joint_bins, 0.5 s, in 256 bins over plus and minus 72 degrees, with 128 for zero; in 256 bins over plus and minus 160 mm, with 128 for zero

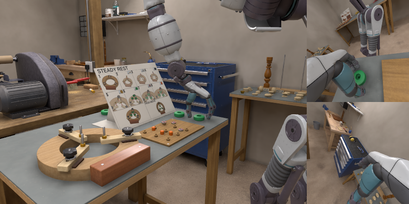R joints 113 22 -60 113 67 -115 78, 599 53 573, 0 0 -100, 100 0 0, 119, tips 21 -14 152, 30 130 154, 6 130 155. L joints -30 124 -26 130 14 16 10, 230 381 28, 1 0 -100, 17 99 1, 69, tips 21 -13 153, 34 -103 155, 9 -103 154. Torso joints 518. Base. Camera -887 663 373, 97 -5 -24, -5 -100 0

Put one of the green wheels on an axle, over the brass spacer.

128 128 128 128 128 128 128 255 128 128 128 128 128 128 128 128 128 126 127 129 127 128 128 128 146 128 128 128 128 128 128 128 130 128 128 128 128 128
